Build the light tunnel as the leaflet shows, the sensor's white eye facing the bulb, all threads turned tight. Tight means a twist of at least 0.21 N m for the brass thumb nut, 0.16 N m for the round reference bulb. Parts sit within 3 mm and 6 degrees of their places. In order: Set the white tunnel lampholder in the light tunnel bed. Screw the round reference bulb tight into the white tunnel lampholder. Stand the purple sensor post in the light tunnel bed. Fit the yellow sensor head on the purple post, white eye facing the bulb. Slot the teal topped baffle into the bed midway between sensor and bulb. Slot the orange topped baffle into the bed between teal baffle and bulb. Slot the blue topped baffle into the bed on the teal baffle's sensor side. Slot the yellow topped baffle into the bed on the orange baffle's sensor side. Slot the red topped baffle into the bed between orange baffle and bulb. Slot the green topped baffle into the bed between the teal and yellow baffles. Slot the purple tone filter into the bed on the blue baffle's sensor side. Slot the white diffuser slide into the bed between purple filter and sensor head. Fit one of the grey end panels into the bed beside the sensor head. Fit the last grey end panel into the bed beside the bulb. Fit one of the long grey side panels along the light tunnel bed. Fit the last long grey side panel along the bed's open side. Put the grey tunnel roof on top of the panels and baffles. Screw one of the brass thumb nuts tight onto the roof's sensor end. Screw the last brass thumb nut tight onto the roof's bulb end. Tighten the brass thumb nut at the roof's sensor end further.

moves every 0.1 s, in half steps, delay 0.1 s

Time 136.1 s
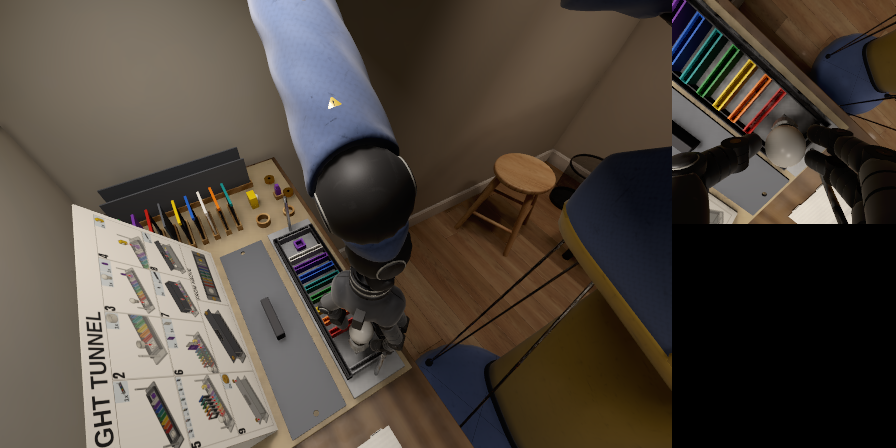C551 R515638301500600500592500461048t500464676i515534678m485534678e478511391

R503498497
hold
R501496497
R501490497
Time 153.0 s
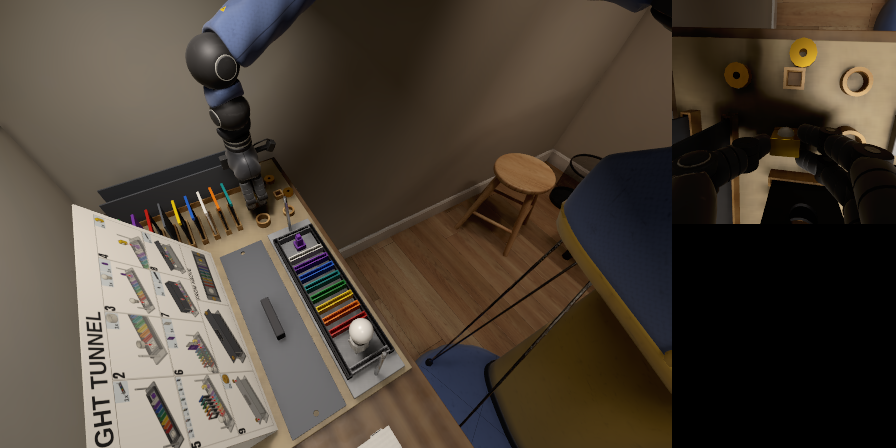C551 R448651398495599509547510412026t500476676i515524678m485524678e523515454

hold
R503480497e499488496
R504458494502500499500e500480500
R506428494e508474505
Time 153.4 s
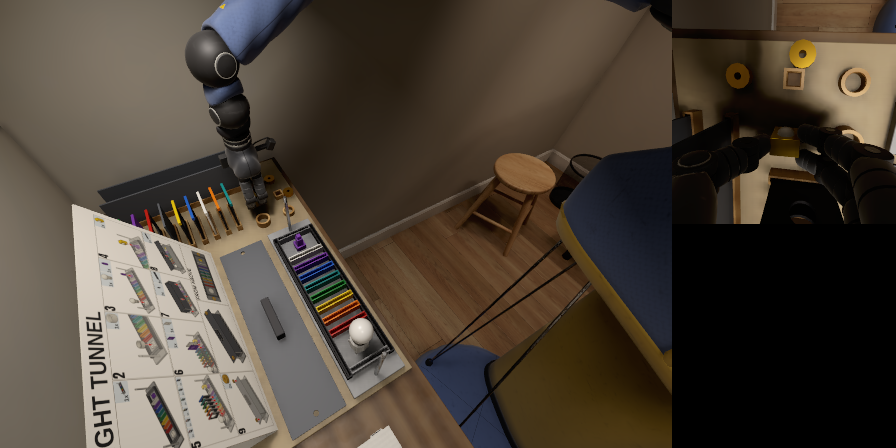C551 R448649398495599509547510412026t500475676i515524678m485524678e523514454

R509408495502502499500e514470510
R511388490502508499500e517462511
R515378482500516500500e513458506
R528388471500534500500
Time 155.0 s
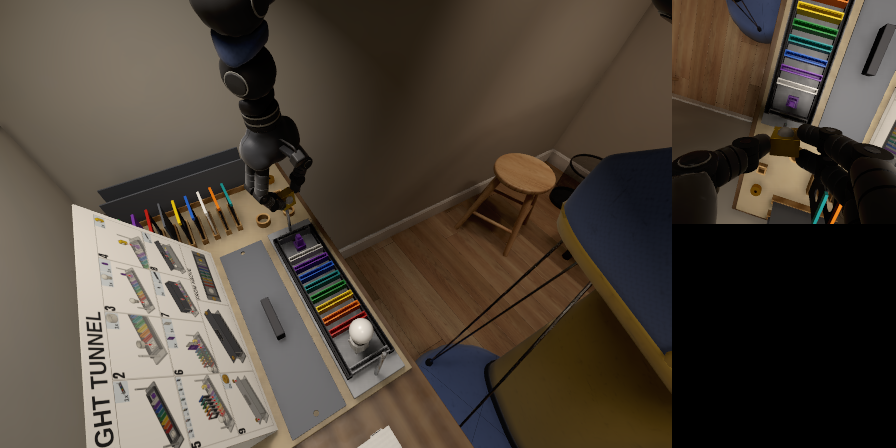C551 R479617363508599507422511439026t500476676i515524678m485524678e517491446

R520576478498524501500e485544495
R511568490498512501500e491540499
R506552498e493530498
R504526499
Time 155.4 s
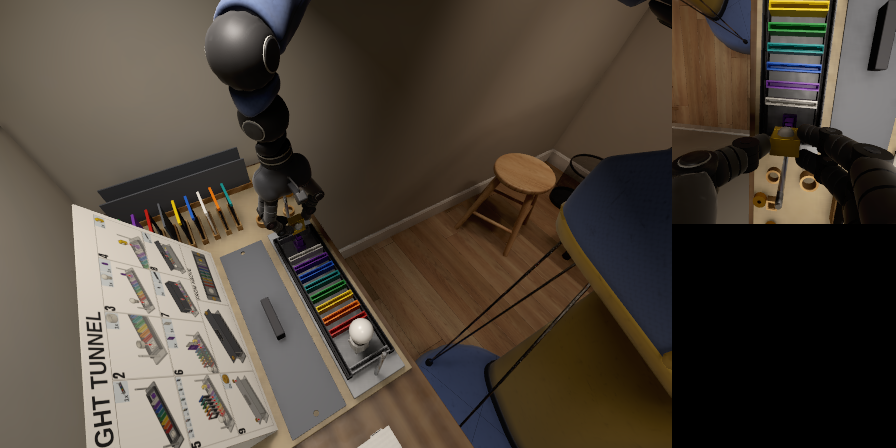C551 R482632360509599506413511452026t500476676i515524678m485524678e512499442

R503506497498500501500
hold
hold
hold
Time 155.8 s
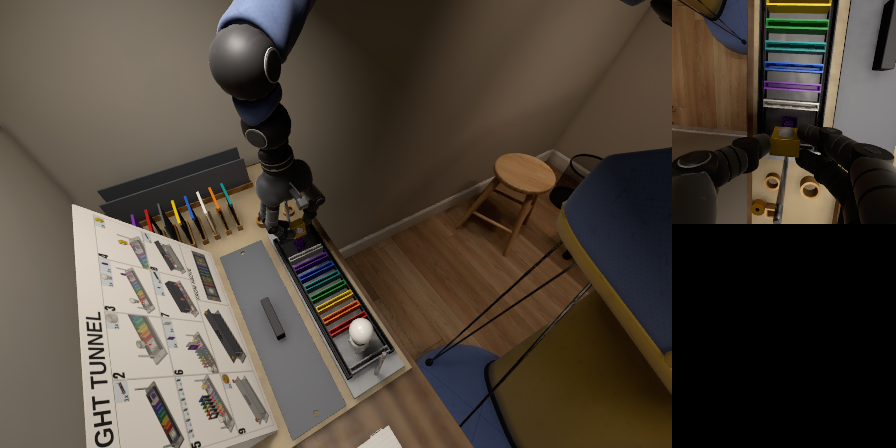C551 R483635360509599505413511452026t500476676i515524678m485524678e511501442

R502500499499500503500
R504502499499502504500
R504502499498502505500
R504504499
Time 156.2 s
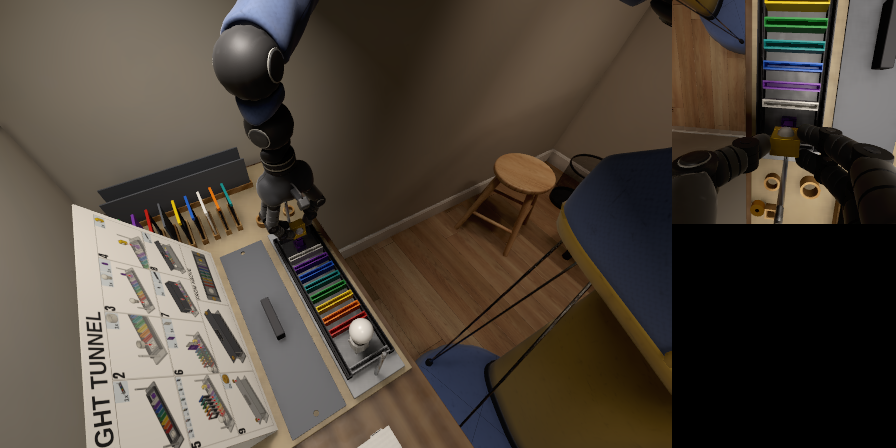C551 R483635360507600505412509453026t500476676i515524678m485524678e512501443

R504506499499500503500
R503506497
R501506497
R501506497
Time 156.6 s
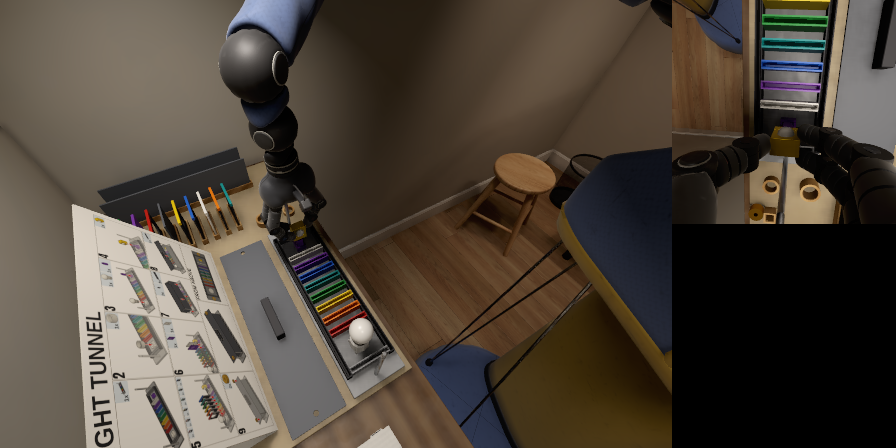C551 R483637360506600504412507453026t500476676i515524678m485524678e513503444

R501508497
R503506497
R504502499
R502496499
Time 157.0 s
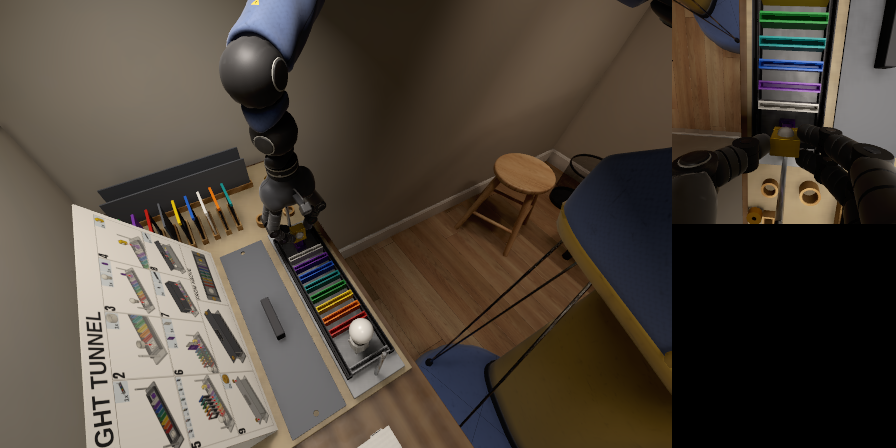C551 R483639360506600504412507453026t500476676i515524678m485524678e512504444

hold
R503498497
hold
hold
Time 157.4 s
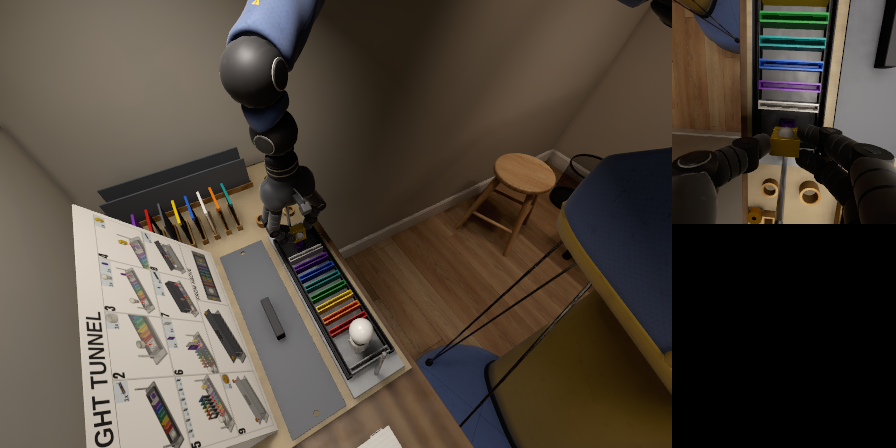C551 R483639360506600504412507453026t500476676i515524678m485524678e513504444

hold
Rt500508498i500493498m500493498
Rt500503499i500497499m500497499
Rt500499500i500501500m500501500
Rt500498500i500502500m500502500
Rt500497500i500503500m500503500
Rt500497500i500504500m500504500
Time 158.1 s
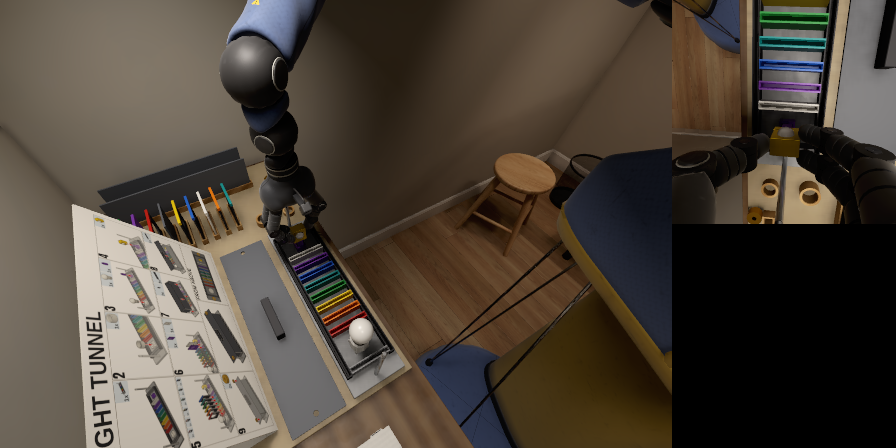C551 R483639359506600504412507453030t500473676i515525678m485526678e512504444

Rt500497500
hold
hold
Rt500499500
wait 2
R502490499
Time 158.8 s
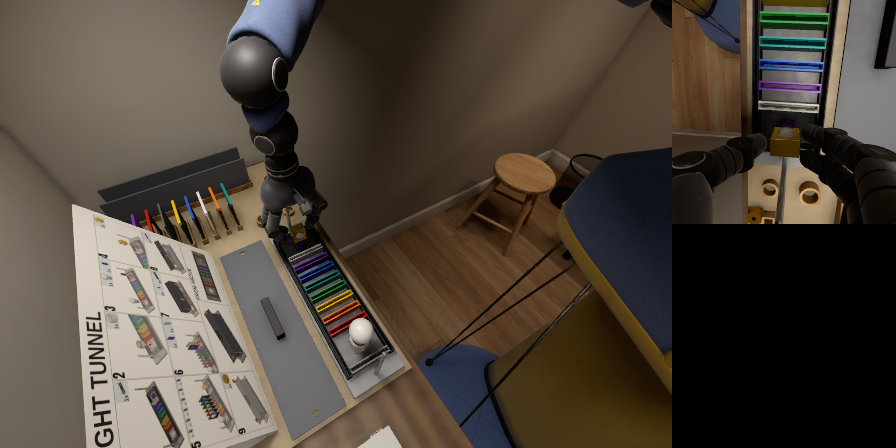C551 R483639359506600504412507453037t500470677i515529678m485529678e512504444

R502478499
R504460499
R500440500
R478422510501500502500e524464519
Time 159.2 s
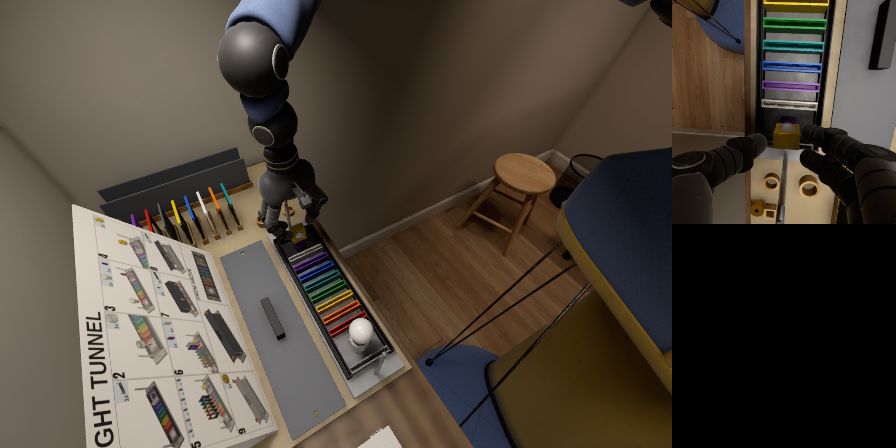C551 R483633360506600504412507453037t500469677i515529678m485529678e514502445

R456414525499500504500t500504500i500495500m500496500e532460523
R429430539498500505500t500512500i500487500m500488500e532474524
R410456550498500505500t500512500m500488500e525490521
R399480556498500505500t500502500i500498500m500499500e512500510
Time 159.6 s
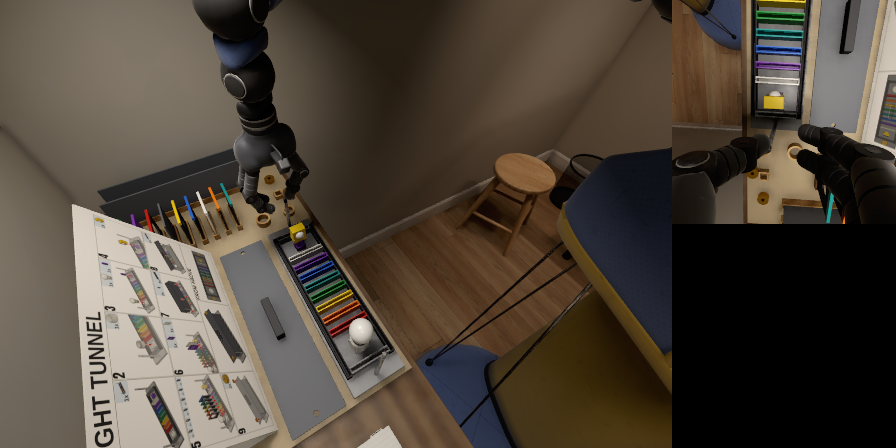C551 R471618366503600502412503453024t500476677i515522679m485523678e520495449

R397492557496500508500t500504499i500496499m500496499e510504509
R398504554496500508500t500504500i500497500m500496500e501508502
R406514551496500508500t500504499i500496499m500496499
R421528541498498507500t500506498i500494498m500495498
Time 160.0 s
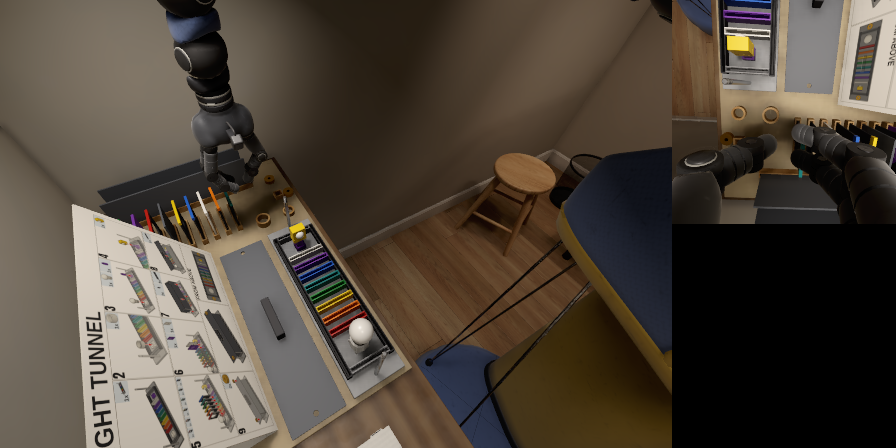C551 R449618379499600499412499453013t500482676i515517678m485518678e521495450

R440542533498498507500t500501500i500499500m500498500
R466548517500500506500t500502500i500498500m500498500
R489546506t500505499i500496499m500496499
R501526497t500509497i500493498m500493498e495512498
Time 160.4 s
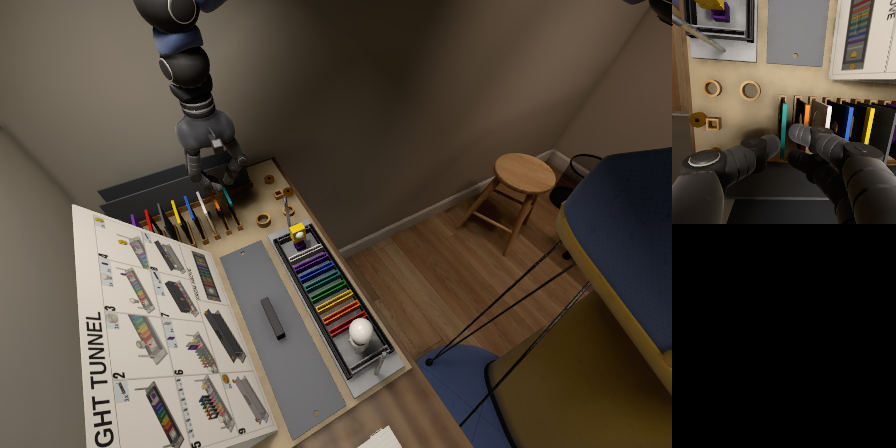C551 R437627385496600498412495452007t500485676i515514678m485515677e519499449

R506508498t500498501i500502501m500501501e497500497
Re500500500
hold
R504500499
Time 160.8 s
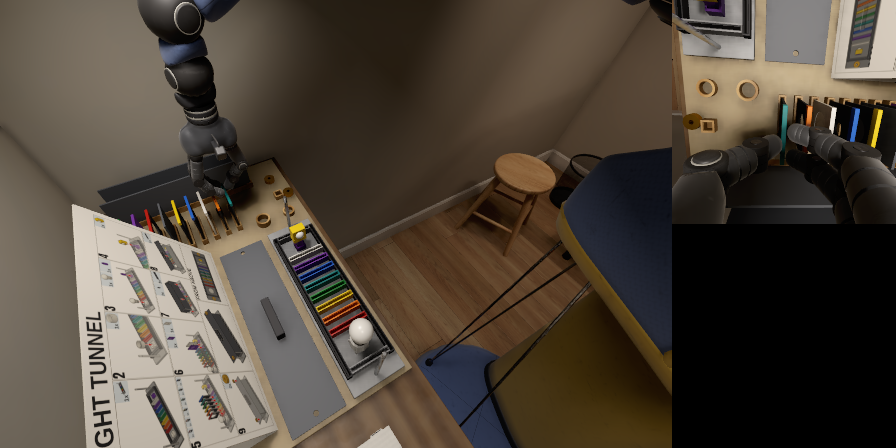C551 R437629385495600498412495452006t500485676i515514678m485514678e518500449

R503508497
R505516496500498500500
R505518496
R505516496498500501500
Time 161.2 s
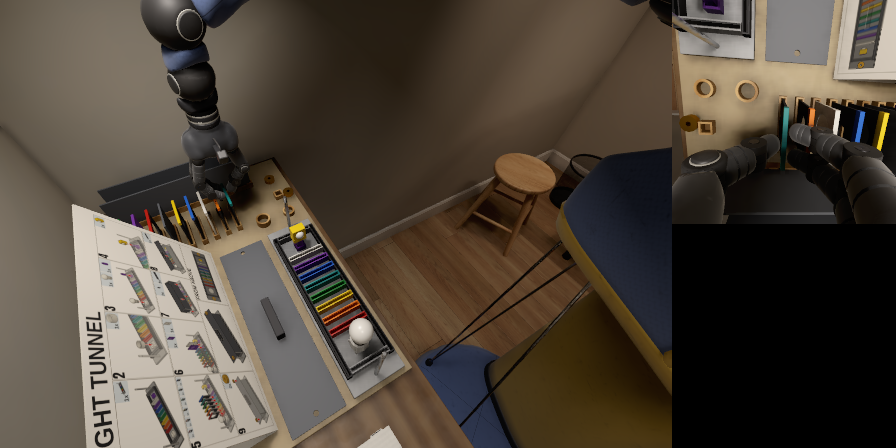C551 R438632385495600498413495452008t500484676i515515678m485515678e518501448

R503510497
R504508499
hold
hold
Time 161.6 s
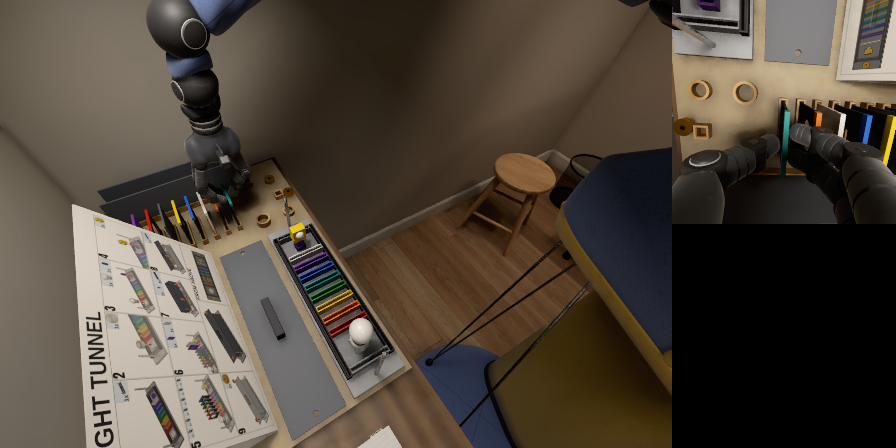C551 R438635385495600497412494452008t500484676i515515678m485515678e518503449

R502496499t500504500i500495500m500496500
Rm500495500
Rt500505500i500494500m500495500
Rt500501500i500499500m500499500
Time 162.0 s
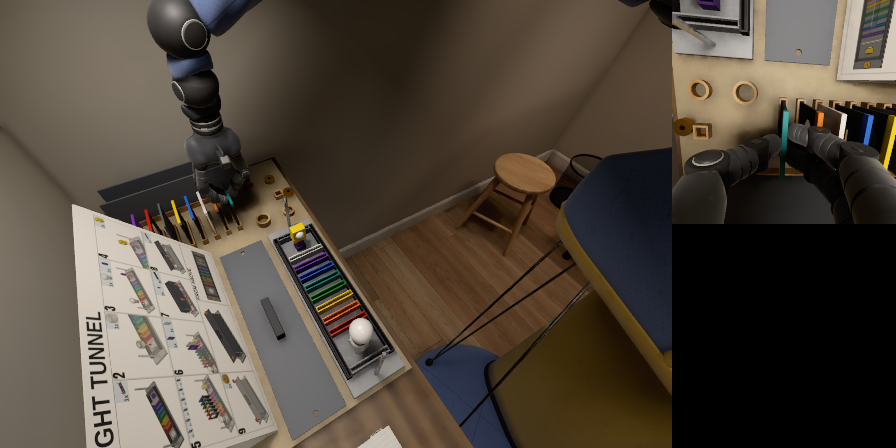C551 R438635385495600497412494452004t500486677i515512679m485512678e518503449

Rt500507497i500494497m500495498
Rt500514493i500489494m500490495
Rt500519490i500485493m500485493
hold
hold
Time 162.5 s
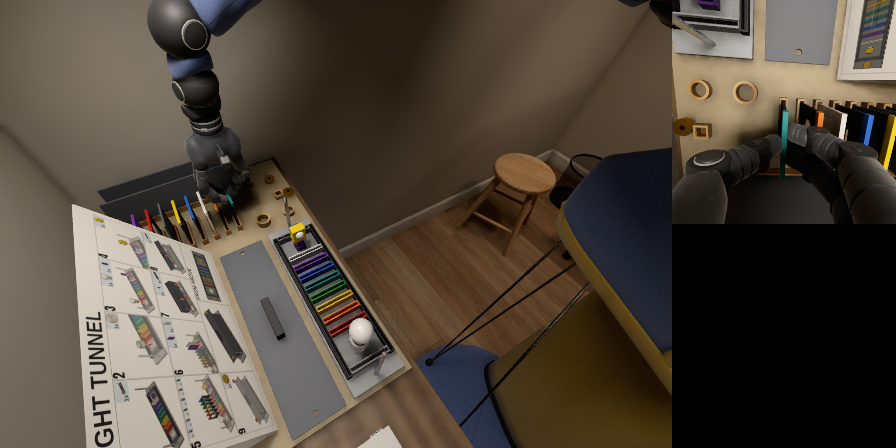C551 R438635385495600497412494452001t500488676i515511678m485511678e518503449

Ri500485494
hold
R503494497
hold
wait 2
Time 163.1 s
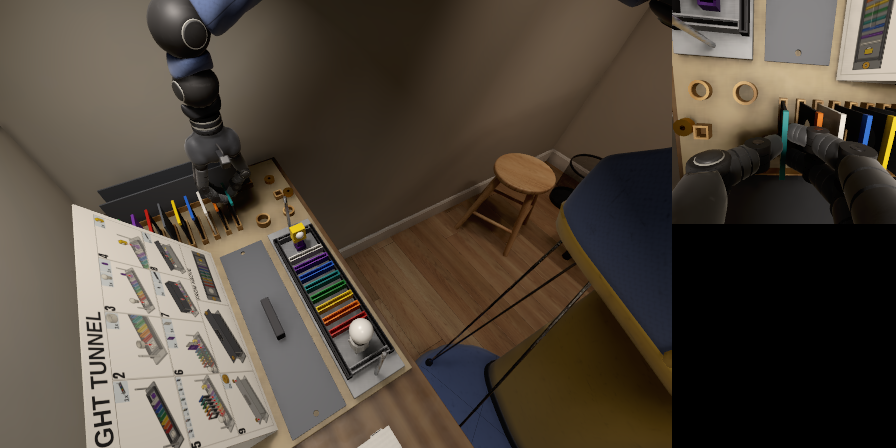C551 R438635385495600497412494452000t500488676i515511678m485511678e518503449

R502474499
R503450497502498499500
R509430478502486499500e501470497
R519426453500472500500e493462488
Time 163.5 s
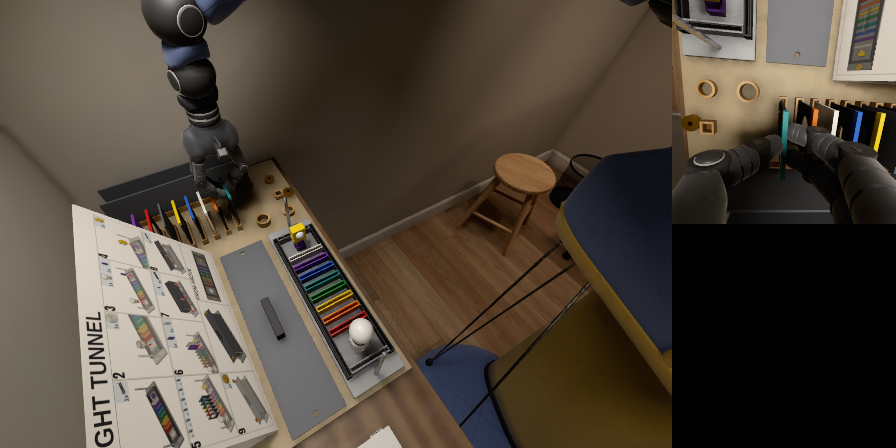C551 R438629384495600497413495451000t500488676i515511678m485511678e519501449

R539450432500456500500
R562482424501442497500
R579496424501436497500
R587498428500434500500e495494493
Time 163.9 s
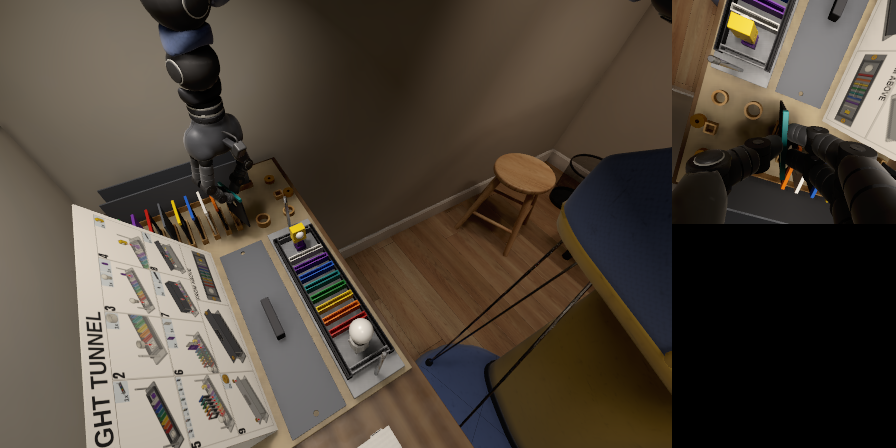C551 R448621370497600496436495423000t500488676i515511678m485511678e518495448

R594498430500434500500e496492495
R596498431501434497500e490492491
R596498431501434497500e483496483
R594498432499434498500e482496479
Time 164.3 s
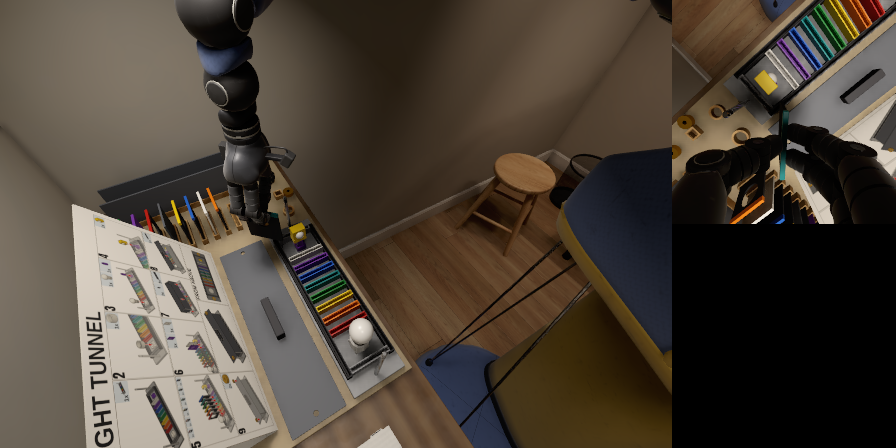C551 R467621355499600496480495402000t500488676i515511678m485511678e516493445

R594498430499434498500e476496475
R592500432499436498500e471496468
R584500438499442498500e471496468
R573504448499452498500e474500469
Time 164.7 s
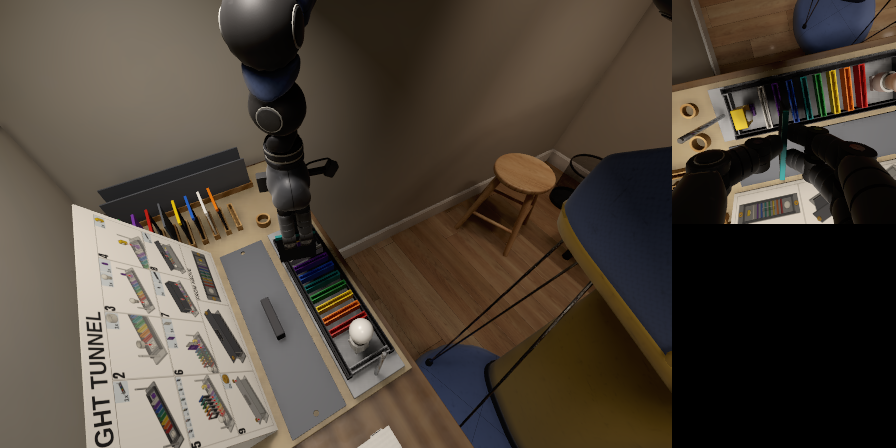C551 R487621341501600496527496404000t500488676i515511678m485511678e510491439

R550514463499466498500
R529522479499482498500
R512516491499494498500
hold
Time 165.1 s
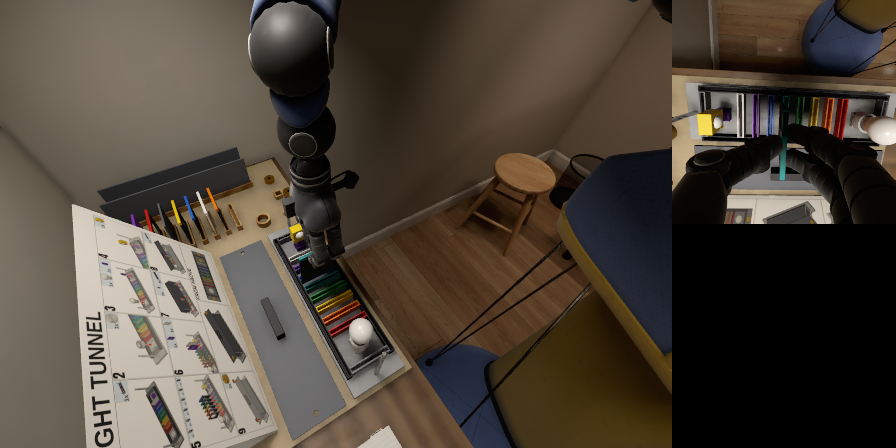C551 R496625334503600496547495412000t500488676i515511678m485511678e504491433

hold
R504496499500500500500
hold
R505498496497500499500
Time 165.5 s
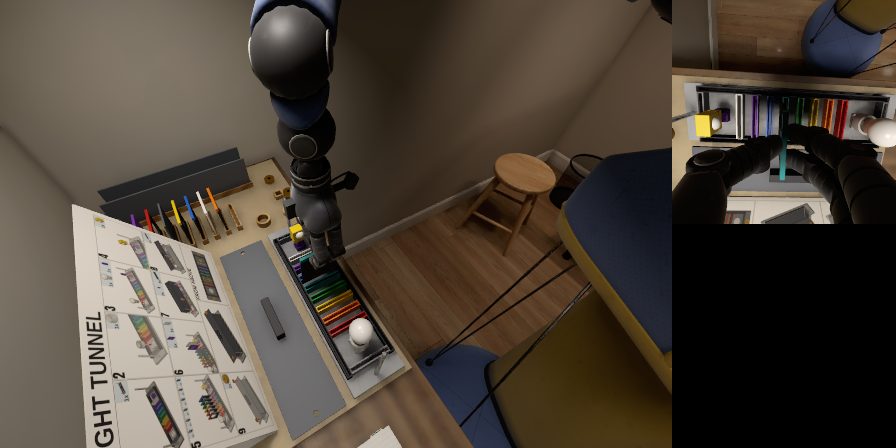C551 R496625334503600496548495412000t500488676i515511678m485511678e504492433

R507502495
R509504495497502499500
R509504495497502499500
R507506495
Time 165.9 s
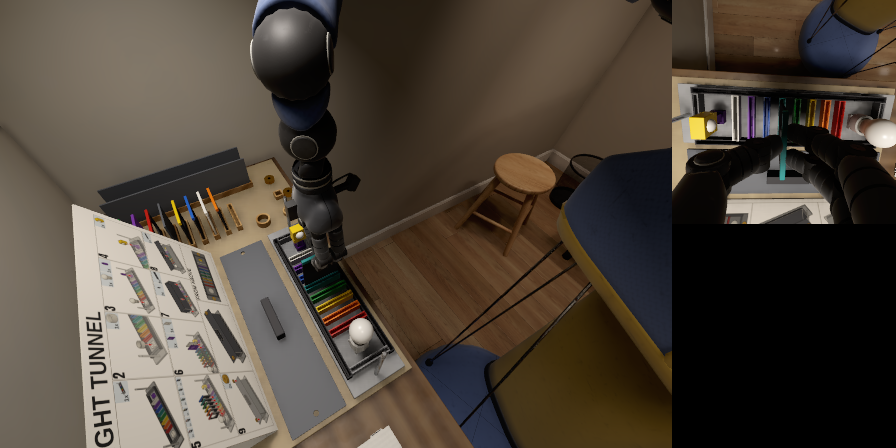C551 R497626334504600494547493412000t500488676i515511678m485511678e505493434

R505506496
R503508497
R501508497
R502508499
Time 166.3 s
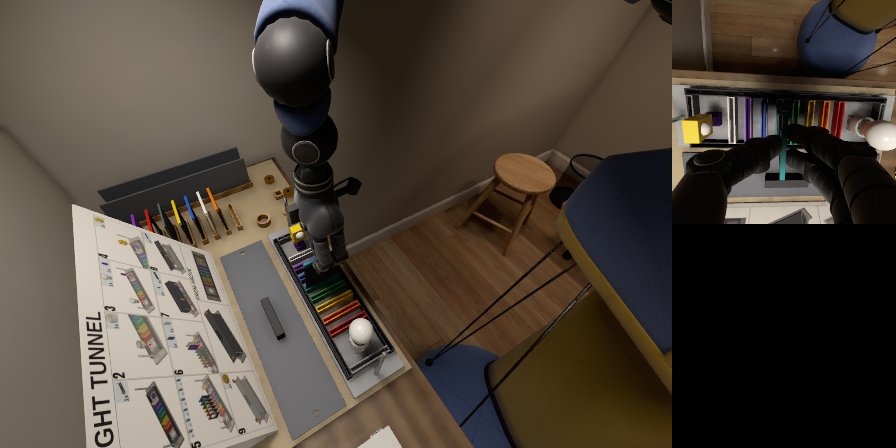C551 R497628333504600494547492412000t500488676i515511678m485511678e504495434

R502506499
R504508499
R503508497
R503508497
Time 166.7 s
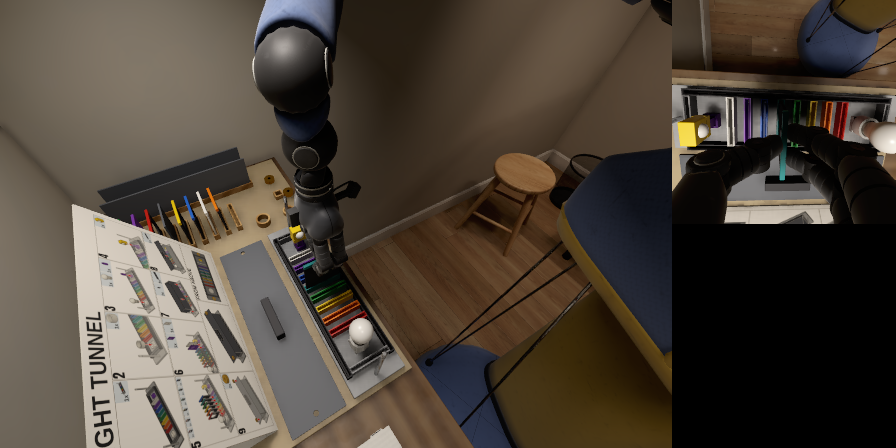C551 R497630334504600494547493412000t500488676i515511678m485511678e504496433

R501506497
R502504499
hold
hold
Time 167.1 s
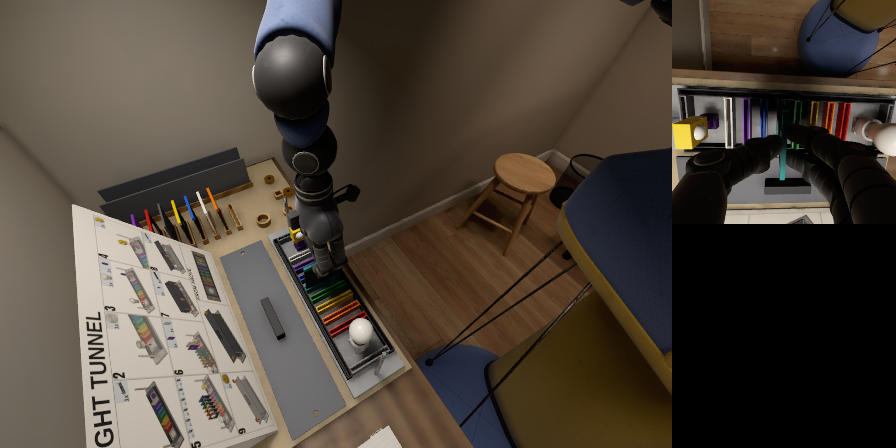C551 R497632334504600494547493412000t500488676i515511678m485511678e504498433

R503496497
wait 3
R501498497
hold
hold
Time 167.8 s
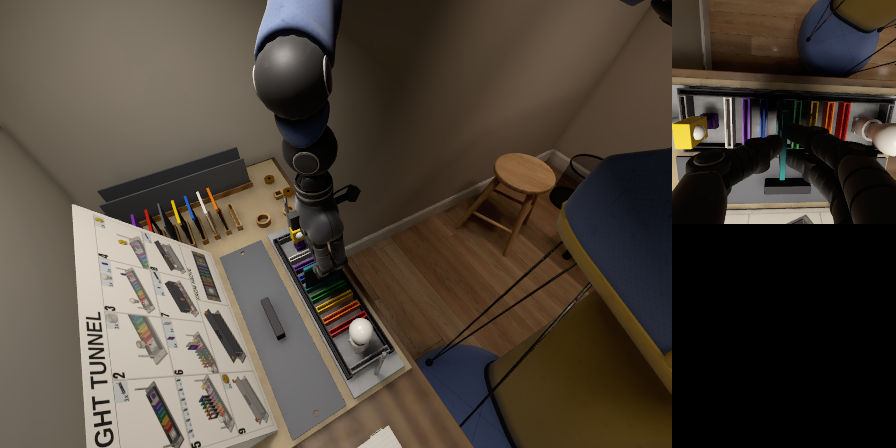C551 R497632333504600494547493412000t500488676i515511678m485511678e504498433

hold
Rt500509496i500492497m500492497
Rt500499500i500499500m500499500
Rt500499500i500501500m500502500
Rt500498500i500503500m500503500
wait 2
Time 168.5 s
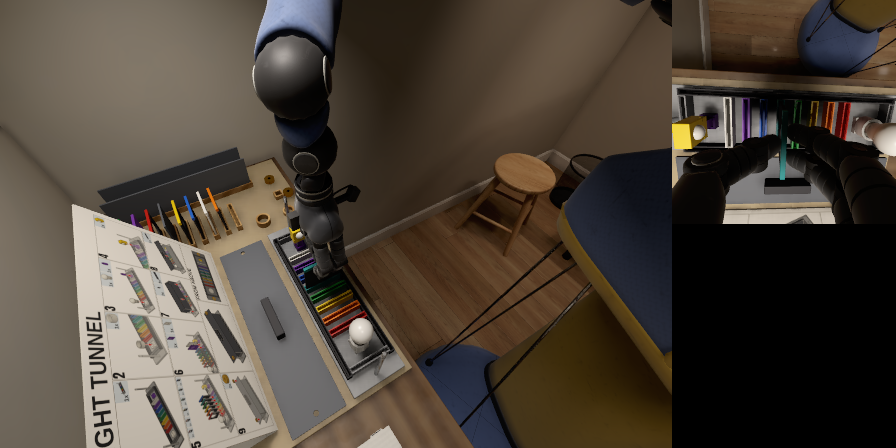C551 R497632333504600494547493412005t500485676i515513678m485513678e503498433

hold
Ri500501500
Rt500499500m500501500
Ri500501500
hold
R503496497t500495501i500504500m500504500
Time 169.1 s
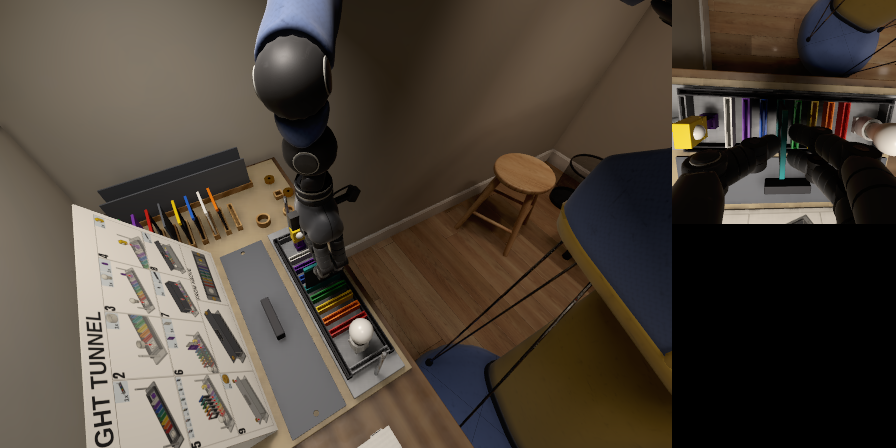C551 R497632333504600494547493412008t500484676i515514678m485515678e503498433

R504490499
R502484499
R502476499e510486511
R495470504500504500500e516482515
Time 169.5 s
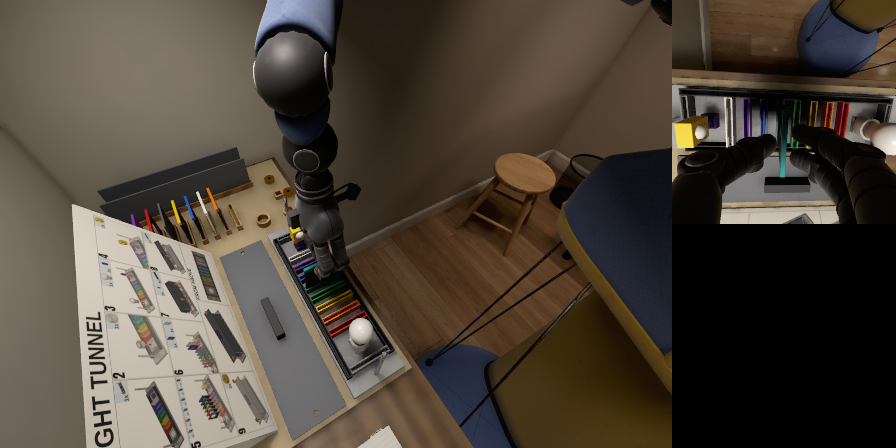C551 R497631333504600494547492412015t500480677i515518678m485518678e504497434

R480466514500514500500e524482525
R454470532500532500500t500503499i500498499m500499499e535490536
R425482551500552500500t500509497i500493498m500494498e538500541
R406492564500564500500t500503499i500497499m500498500
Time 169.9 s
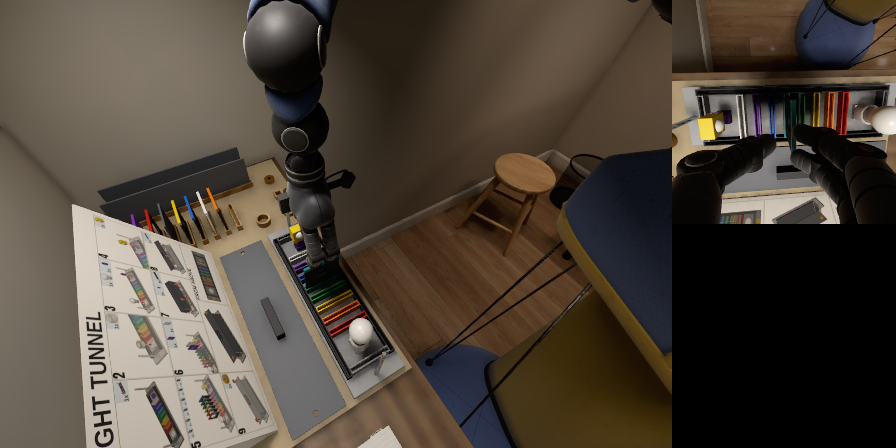C551 R492624337503600493536492407016t500480677i515518678m485518678e508493438

R399494567501566502500t500508497i500493498m500494498
R399496567503566501500t500498501i500501501m500500501
R401496566503568501500t500502500i500498500m500498500e517506517
R401498566503568501500t500496502i500503501m500502501e510506511
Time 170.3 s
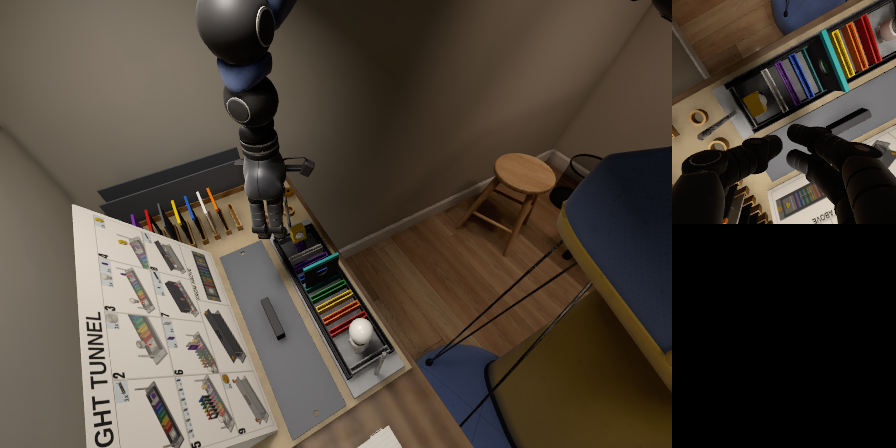C551 R470624352500600492489492401003t500487674i515512677m485513676e515495445

R401498566503566501500i500502501m500501501e505510507
R401498566503566501500e499512503
R402500565503566501500e492510495
R409502561503562501500e485514488
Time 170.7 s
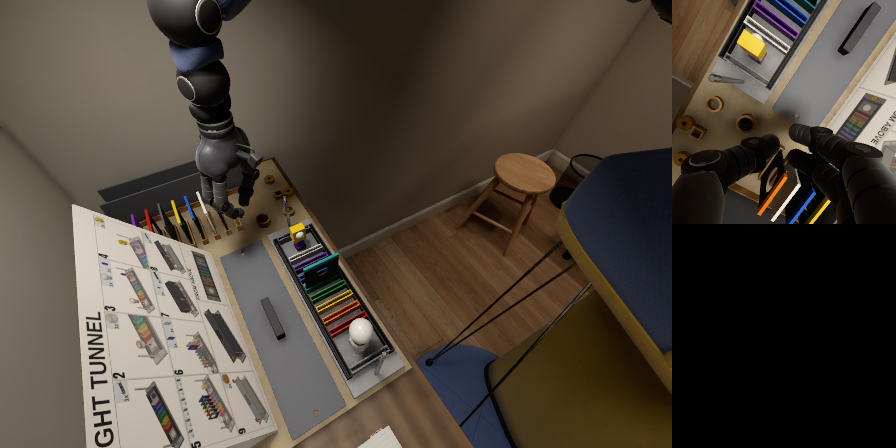C551 R449624367498600494443494418009t500484676i515515678m485515678e516496446

R419506553503556501500e482516485
R439514537501542504500e485516488
R464524519501524504500
R486524507501510502500
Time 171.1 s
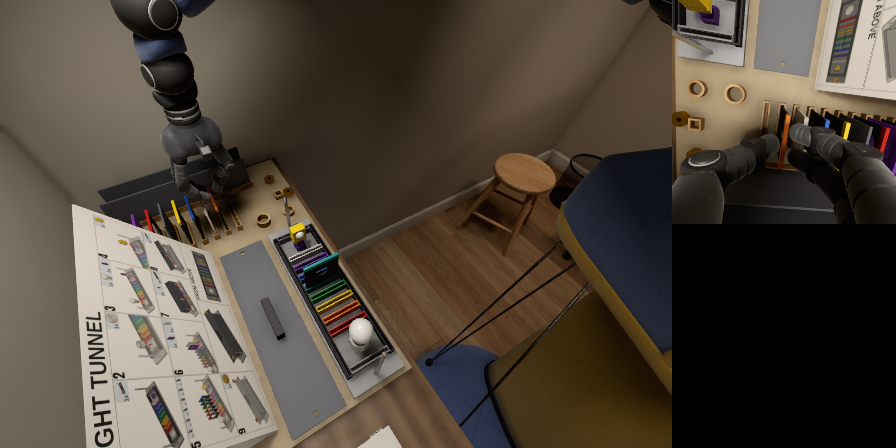C551 R431626379496600496415495448009t500484676i515515678m485515678e513499443

R496512501501504502500
R502500499
hold
hold
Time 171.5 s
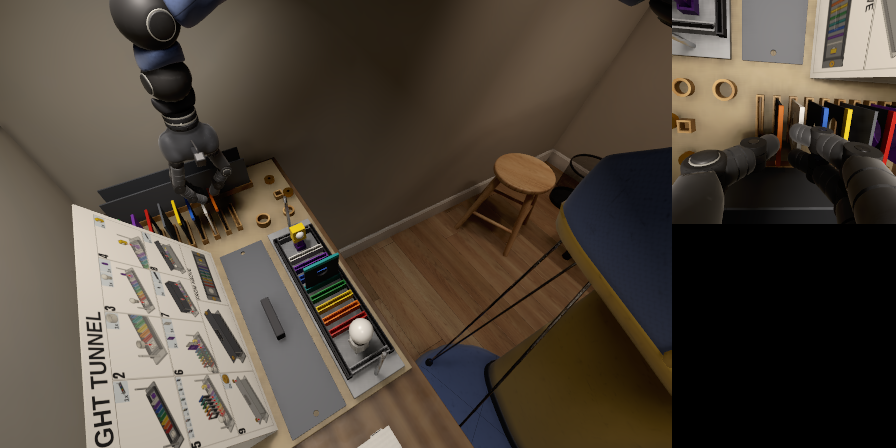C551 R429630380495600497412494452009t500484676i515515678m485515678e512501443

R508506499502500499500
R511514500
R509518501
R506514500
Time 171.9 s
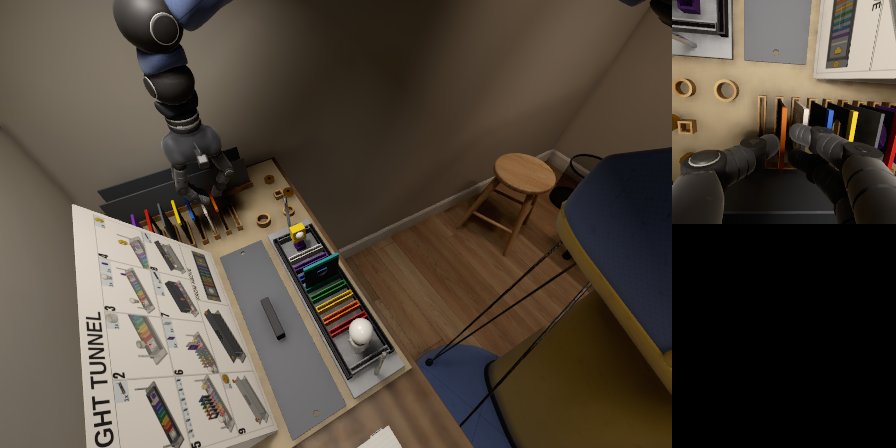C551 R430632380496600498412495452009t500484676i515515678m485515678e512501443

R504510499
R501506497
R501504497
hold
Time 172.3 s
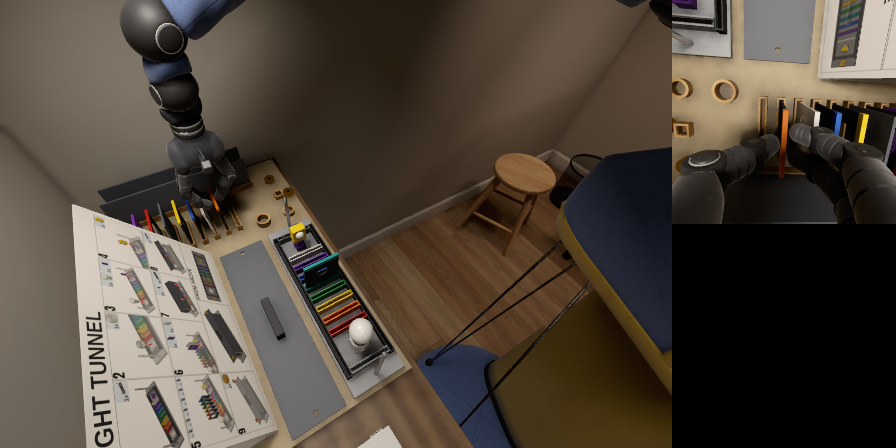C551 R430635381496600498412495452009t500484676i515515678m485515678e511503443

hold
Rt500504500i500496500m500496500
Ri500495500m500495500
Rt500504500i500495500m500495500
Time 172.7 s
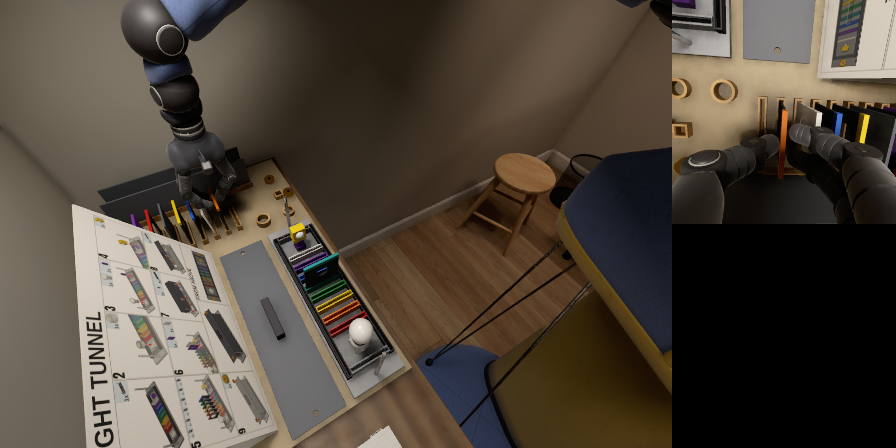C551 R430635381495600497412495452008t500484676i515514678m485514678e511503443

Rt500501500i500499500m500499500
Rt500507497i500495498m500495498
Rt500514493i500490495m500490495
Rt500519490i500485493m500486493
Rt500518491
Rm500486494
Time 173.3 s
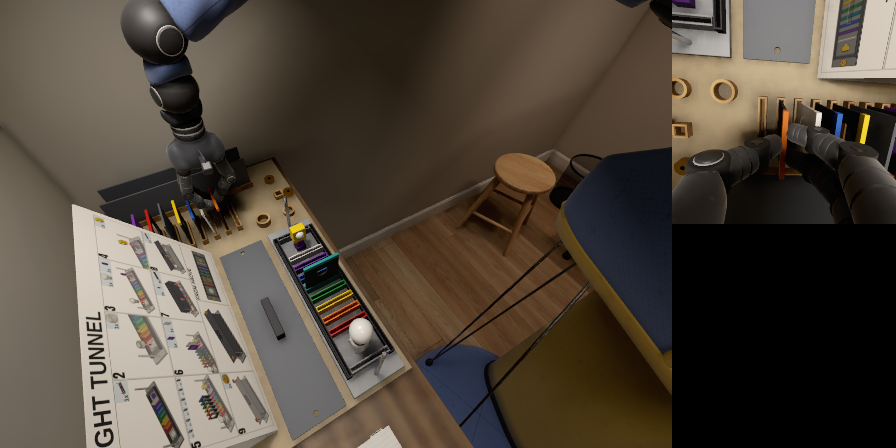C551 R430635381496600498412495452000t500488676i515511678m485511678e511503443

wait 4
R502494499
hold
hold
hold
R504474499
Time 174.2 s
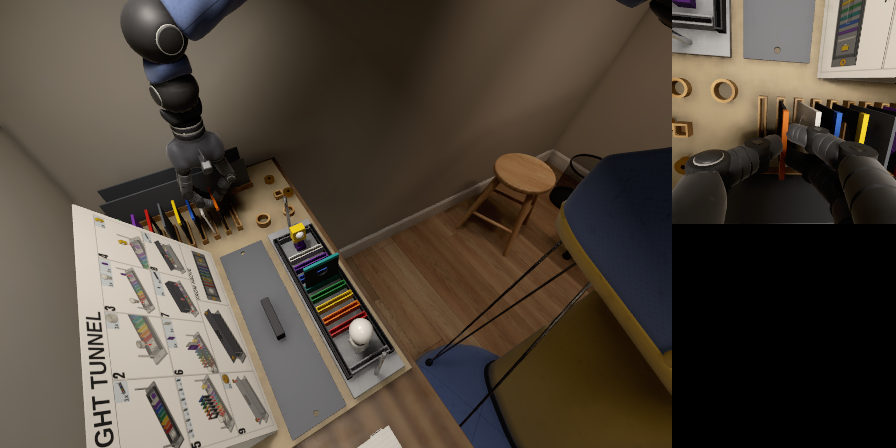C551 R430635381495600498412495452000t500488676i515511678m485511678e511503443

R506446498e504474501
R510414492501496502500
R519392482502490499500
R538390469502480499500
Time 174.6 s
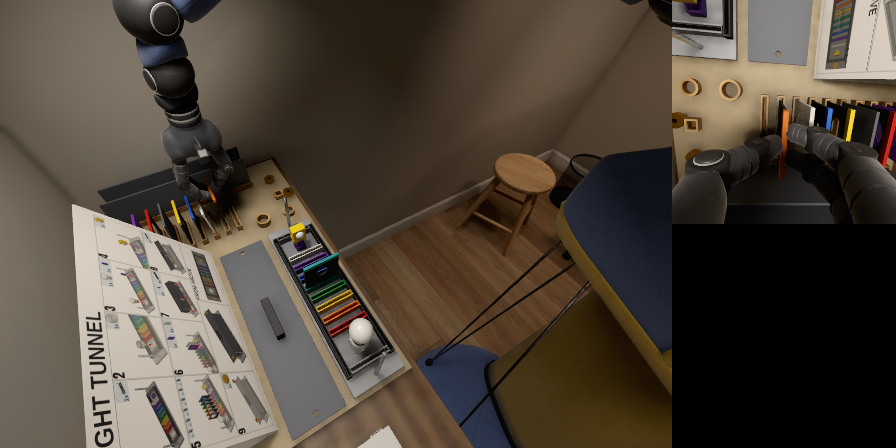C551 R431625380495600498413494451000t500488676i515511678m485511678e514498444

R554400455502468499500e517458506
R572422440501458497500e515462505
R584442427501452497500e509470501
R592464420501446497500e504478499
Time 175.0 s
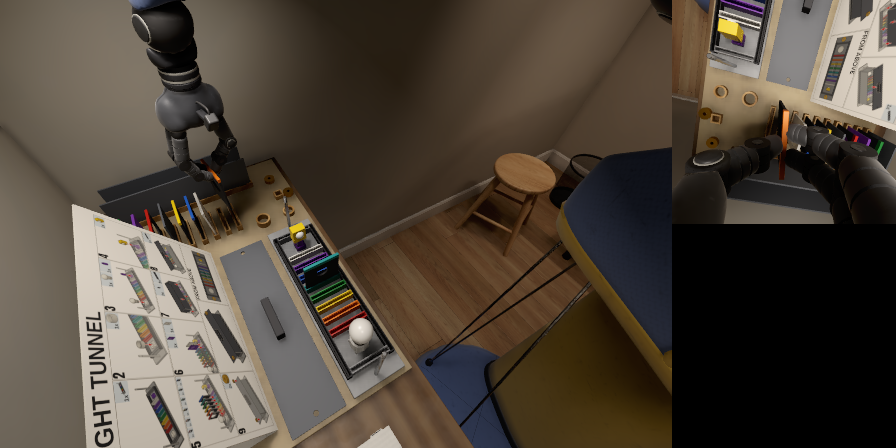C551 R441605372495600497426494433000t500488676i515511678m485511678e518489447

R594478419501444497500e498482494
R596490418501444497500
R597496416501442497500
R599500415499442496500
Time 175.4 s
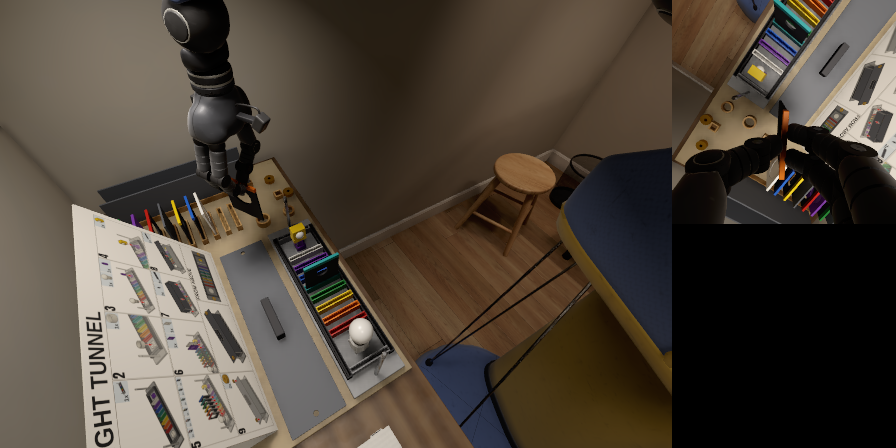C551 R460600355496600496457495410000t500488676i515511678m485511678e518484445

R599500415499442496500e475490473
R600504417499442498500e469484462
R598510418499444498500
R596520418499444498500
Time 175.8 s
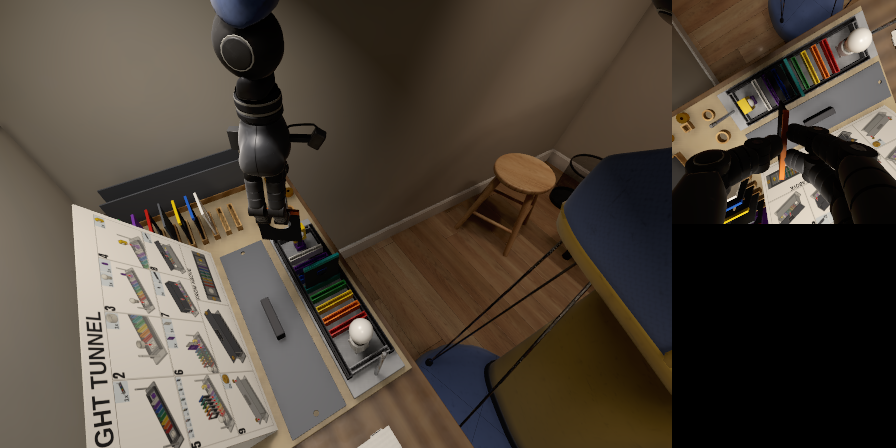C551 R481600338499600496498496400000t500488676i515511678m485511678e512481438

R591532422501446497500
R578544433501456496500e448518444
R561552446499466496500e456526450
R544562463497474499500
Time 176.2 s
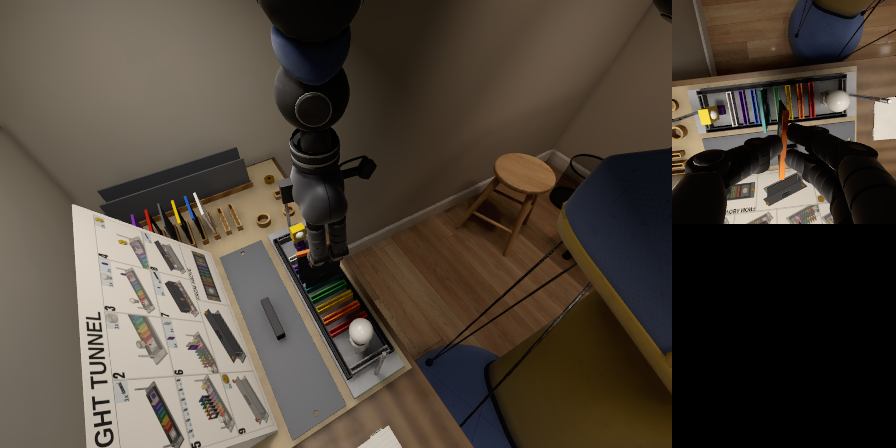C551 R499607322501600496535496406000t500488676i515511678m485511678e500482423

R533572473498482501500
R519566487
R508550493499498498500
R503526497
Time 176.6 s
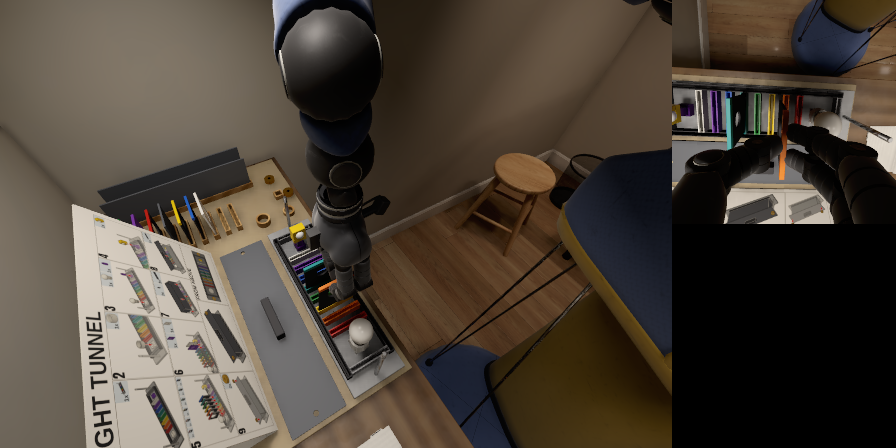C551 R505621316502600496547496412000t500488676i515511678m485511678e492491415

hold
hold
hold
R502498499501500502500
